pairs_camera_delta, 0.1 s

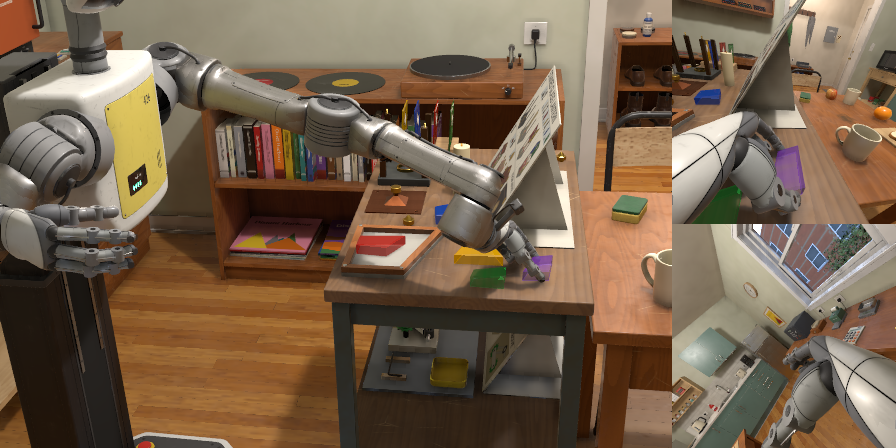R -292 1 1182, 93 -11 36, 37 40 -84, 104, tips 9 -10 133, 25 112 135, 7 113 135, -11 113 131. L 386 78 1707, 70 66 25, -6 41 -91, 38, tips 12 -12 134, 17 -86 135, 7 -47 70, -11 -45 62. Base. Camera 827, -5 -91 -42

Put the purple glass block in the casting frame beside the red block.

R: position x=+0 y=+0 z=+0 rotation rx=-0.1 ry=+0.0 rz=+0.0 | L: position x=+0 y=-5 z=-3 rotation rx=+0.1 ry=+0.0 rz=+0.0 grip=-15 thumb thumb_x=+2 thumb_y=-29 thumb_z=-5 index index_x=+3 index_y=+28 index_z=-6 middle middle_x=+0 middle_y=+0 middle_z=-1 ring ring_x=+0 ring_y=-1 ring_z=-2 | base forward=+0 left=+0 turn_left=+0.0
